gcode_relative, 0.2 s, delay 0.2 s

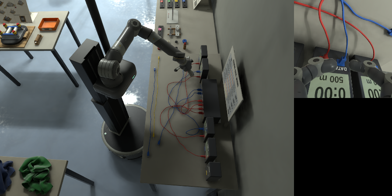R 466 504 100, 30 36 -88, -67 74 7, 21, tips 0 -23 158, 30 123 159, 0 21 160, -30 124 157. Base. Camera 731 -588 1507, -30 42 -86, 89 45 -8

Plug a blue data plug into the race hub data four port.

G91 G1 X-12.3 Y7.9 Z-2.3 A0.2 B0.4 C8.1 S21.1
